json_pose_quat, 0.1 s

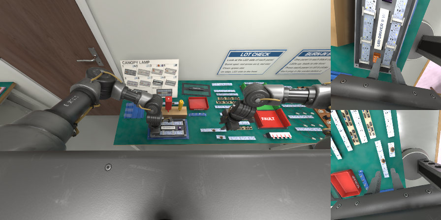R 355 -351 141, 0 0 -100, -100 -1 0, 27. L 352 52 67, 1 0 -100, -100 0 0, 28. Base. Camera 115 -1 782, 48 0 -88, 0 -100 0
{"right": {"position": [0.355, -0.351, 0.141], "rotation": [0.000, -0.710, 0.704, -0.002], "gripper": 0.027}, "left": {"position": [0.352, 0.052, 0.067], "rotation": [0.001, -0.708, 0.707, -0.003], "gripper": 0.028}, "base": [0.000, 0.000, 0.000]}

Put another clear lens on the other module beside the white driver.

{"right": {"position": [0.355, -0.351, 0.142]}, "left": {"position": [0.374, 0.088, 0.082], "rotation": [0.000, -0.705, 0.710, -0.002], "gripper": 0.034}}
